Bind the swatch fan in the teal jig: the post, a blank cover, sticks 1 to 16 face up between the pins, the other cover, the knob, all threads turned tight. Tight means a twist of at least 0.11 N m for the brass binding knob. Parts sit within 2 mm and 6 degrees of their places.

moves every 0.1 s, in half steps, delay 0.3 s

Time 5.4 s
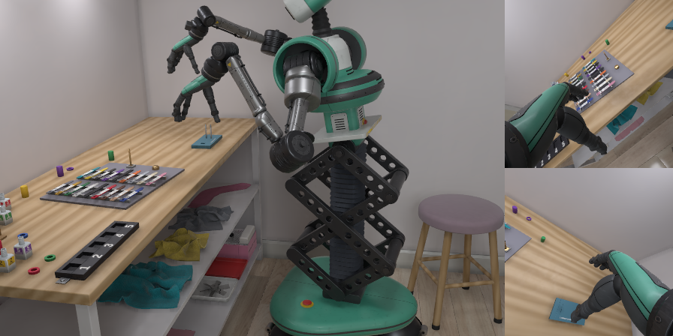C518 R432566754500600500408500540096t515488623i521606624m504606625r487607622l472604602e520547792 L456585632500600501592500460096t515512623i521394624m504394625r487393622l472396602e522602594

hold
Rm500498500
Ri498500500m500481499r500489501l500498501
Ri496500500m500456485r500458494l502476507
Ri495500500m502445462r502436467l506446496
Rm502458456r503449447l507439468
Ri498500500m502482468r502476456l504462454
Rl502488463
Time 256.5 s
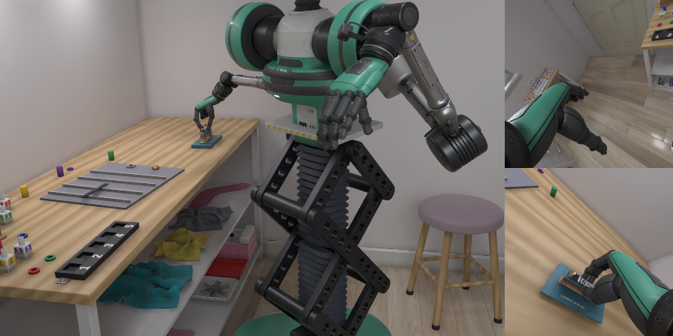C518 R447626774496600501403496523009t514534625i524558625m506559626r490543556l478542551e520571703 L538561479499600501579500561096t515512623i521394624m504394625r487393622l472396602e603578518

Rt500499500i500501500m500501500
Rt500499500i500501500m500501500
Rt500498500i500502500m500502500
Rt500498500i500502500m500502500
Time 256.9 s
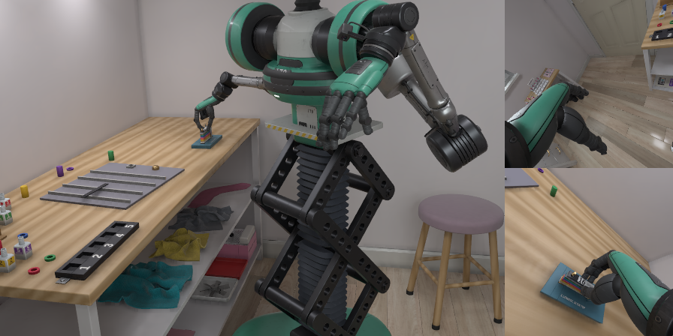C518 R447626774496600501403496523010t514534625i524559625m506559625r490543556l478542551e520571703 L538561479499600501579500561096t515512623i521394624m504394625r487393622l472396602e603578518

Rt500495500i500505500m500505500r500499501l500499501
Rt500497500i500504500m500504500r500499502l500500503
R500498500r500498506l500499504
R498480496t501500500r500499504l501498506
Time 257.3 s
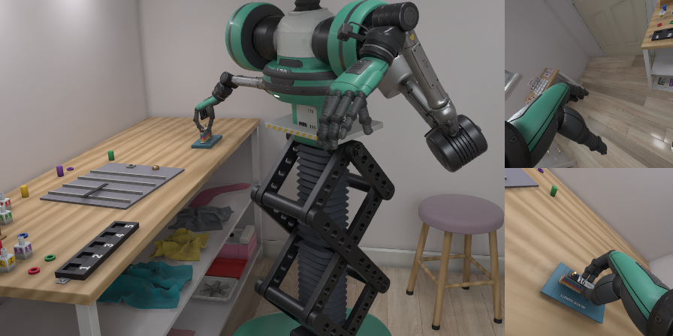C518 R447626774496600501403496523015t514532625i524561625m506561626r490543556l478542551e520571703 L538561479499600501579500561096t515512623i521394624m504394625r487393622l472396602e603578518

R495460490r500497504
R485456469r500499505l500499502
R471462444l500500502
R459476423
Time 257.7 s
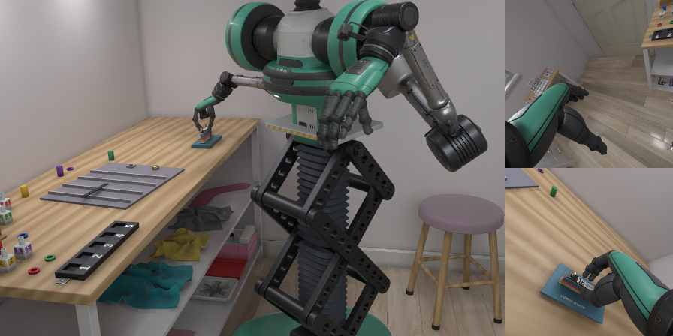C518 R447625774496600501403496523021t514529625i524565625m506565626r490541561l478541555e521571703 L538561479499600501579500561096t515512623i521394624m504394625r487393622l472396602e603578518

R450488410
R447498402498502500500r500500501
R447500402l501499501
R447500402500502500500
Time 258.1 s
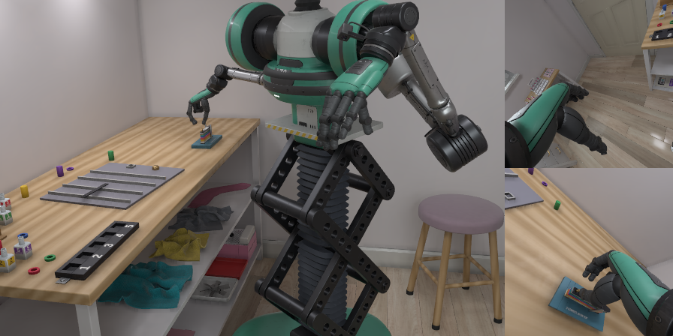C518 R441617764497600502403496523021t515529625i524565625m506565626r490540565l478540558e526571701 L538561479499600501579500561096t515512623i521394624m504394625r487393622l472396602e603578518

R447500402500502500500
R449500402498502500500
R449500402498504500500
R447500402
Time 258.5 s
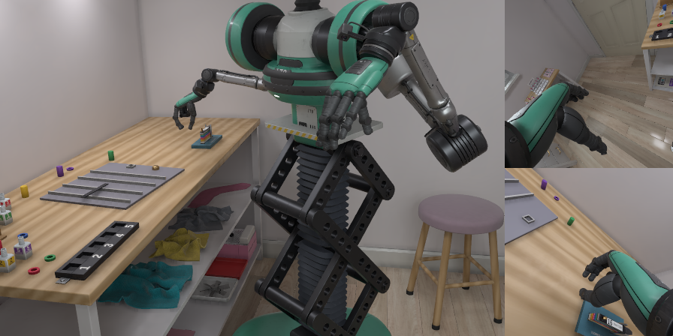C518 R430617743497600502403496524021t515529625i524565625m506565626r490540566l479539560e528574697 L538561479499600501579500561096t515512623i521394624m504394625r487393622l472396602e603578518

R447498402500502500500
R447498402500502500500
R449500402500504500500
R449500402
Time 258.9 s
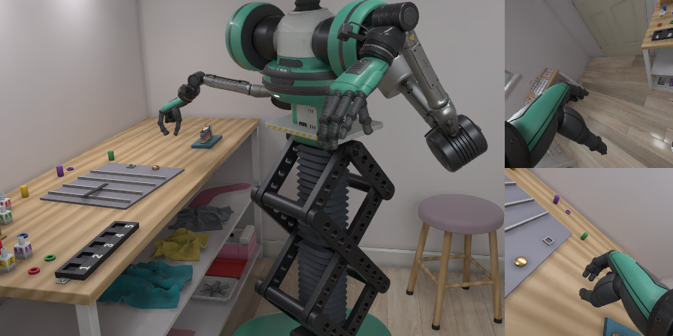C518 R419617722497600501404496527021t515529625i524565625m506565626r490540566l479539560e525580694 L538561479499600501579500561096t515512623i521394624m504394625r487393622l472396602e603578518

R447498402498502500500
R447498402498504500500
R449500402
R449500402500502500500
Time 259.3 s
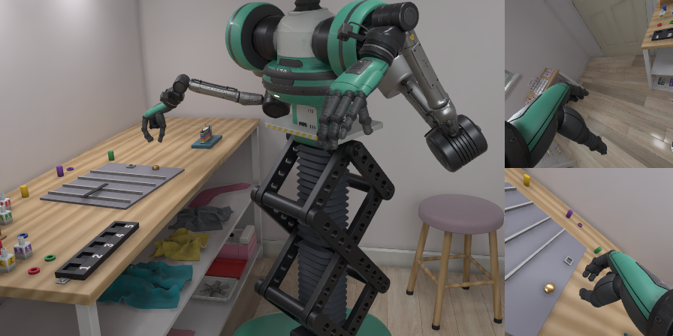C518 R408617701497600502404496529021t515529625i524565625m506565626r490540566l479539560e516586691 L538561479499600501579500561096t515512623i521394624m504394625r487393622l472396602e603578518

R449500402500502500500e430516478
R449504402500504500500e430514474
R450506404
R450510404500502500500
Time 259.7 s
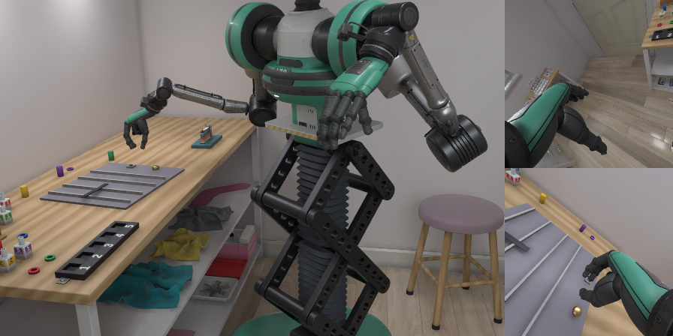C518 R397617680497600501405496531021t515529625i524565625m506565626r490540566l479539560e503591686 L538561479499600501579500561096t515512623i521394624m504394625r487393622l472396602e603578518

R449514402500502500500
R450520404498502500500
R450526406498502500500
R454532414
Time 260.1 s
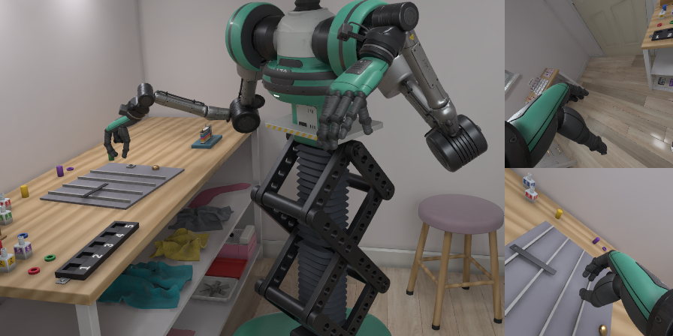C518 R386618659497600502406497533021t515529625i524565625m506565626r490540566l479539560e488594679 L538561479499600501579500561096t515512623i521394624m504394625r487393622l472396602e603578518

R461534423
R473532446
R485526469
R493518487
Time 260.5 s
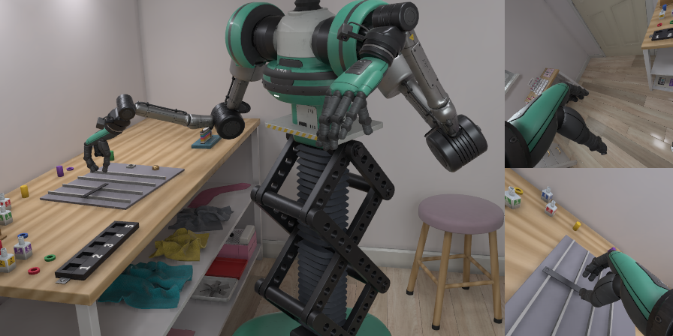C518 R375624639498600501406497535021t515529625i524565625m506565626r490540566l479539560e475595667 L538561479499600501579500561096t515512623i521394624m504394625r487393622l472396602e603578518

R498510496
R500504500
hold
hold
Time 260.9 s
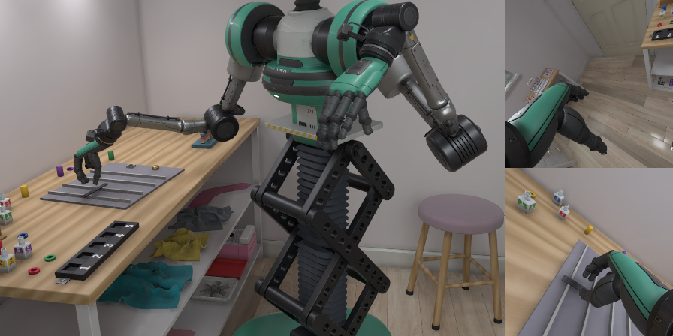C518 R371629631497600501406497535021t515529625i524565625m506565626r490540566l479539560e471595661 L538561478499600501579500561096t515512623i521394624m504394625r487393622l472396602e603578518

R502512500
R502524502
R502530502
R500530500
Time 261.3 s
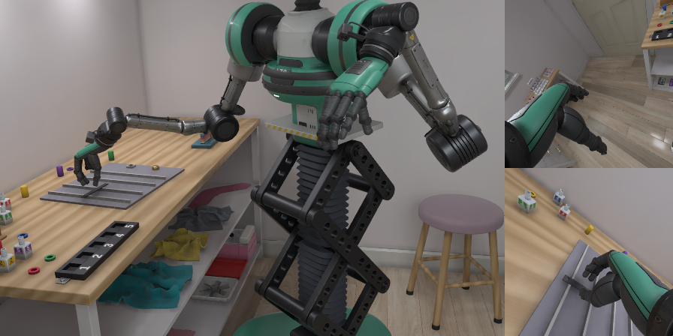C518 R371630631497600501406497535021t515529625i524565625m506565626r490540566l479539560e471595661 L538561479499600501579500561096t515512623i521394624m504394625r487393622l472396602e603578518

R500524500
R500512500
hold
Rt500504500i500497500m500496500
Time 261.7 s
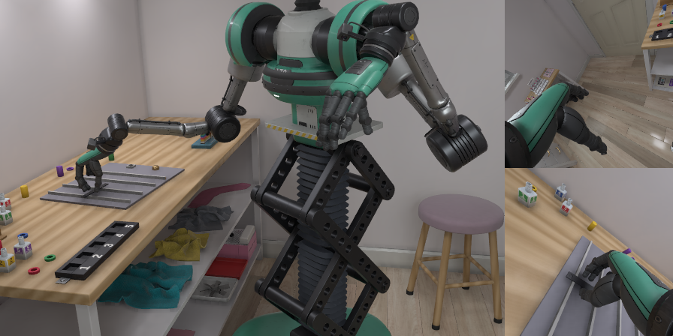C518 R372636631497600501406497535021t515529625i524565625m506565626r490540566l479539560e472596660 L538561479499600501579500561096t515512623i521394624m504394625r487393622l472396602e603578518

Rt500507500i500495500m500494500
Ri500495500
Rt500506500i500495500m500494500
Rt500502499i500498500m500498499
